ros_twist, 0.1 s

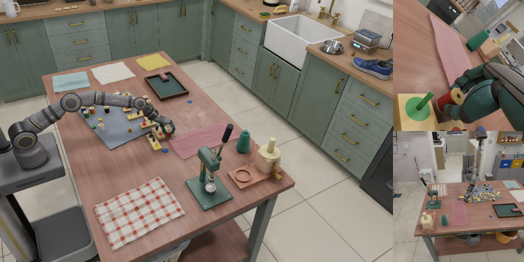R 712 -154 35, 15 -13 -98, 73 -66 19, 21, tips 13 23 104, 20 57 105, 5 57 105. Base. Camera 223 -1269 1084, 39 65 -65, 87 -48 4

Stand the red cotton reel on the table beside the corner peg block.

twist: {linear: {x: 0.000, y: 0.000, z: 0.000}, angular: {x: 0.00, y: 0.00, z: 0.00}}
gripper: {position: 0.007}
thumb: {thumb_x: 0.000, thumb_y: 0.000, thumb_z: 0.000}
index: {index_x: 0.000, index_y: 0.000, index_z: 0.000}
middle: {middle_x: 0.000, middle_y: 0.000, middle_z: 0.000}
cmd_vel: {linear: {x: 0.000, y: 0.000}, angular: {z: 0.00}}
